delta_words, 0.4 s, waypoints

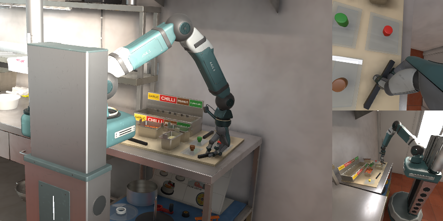R 214 574 1522, -54 80 -26, 72 60 35, 0, tips 45 51 117, 20 48 121, 5 40 64. Base. Camera 1395, 1 25 97, 100 -5 0

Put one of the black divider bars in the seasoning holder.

R left 3 up 16 away 13 ccw 8t494505499i501503502m500500500 B500500500
